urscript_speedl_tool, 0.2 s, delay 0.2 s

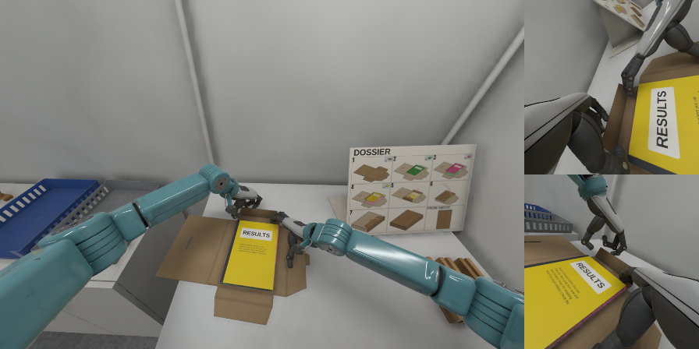R 56 571 336, -42 91 -7, -27 -5 96, 96, tips 15 -37 106, 21 130 107, 5 132 108. L -55 538 434, -6 100 -5, -77 -8 -63, 32, tips 16 -14 109, 15 -79 110, 6 -43 74. Base. Camera 1421, 0 64 77, 100 0 0

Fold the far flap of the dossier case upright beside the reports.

speedl(in_tool([0.007, -0.020, -0.047, -0.06, -0.01, 0.12]), a=5) # right
rq_move(0) # right
set_thumb([0.000, 0.000, 0.000]) # right
set_index([0.000, 0.000, 0.000]) # right
set_middle([0.000, 0.000, 0.000]) # right
speedl(in_tool([-0.074, 0.013, 0.021, -0.06, -0.02, 0.32]), a=5) # left
rq_move(135) # left
set_thumb([0.000, 0.000, 0.000]) # left
set_index([0.004, -0.004, 0.006]) # left
set_middle([0.000, 0.000, 0.000]) # left
set_base([0.000, 0.000, 0.00])
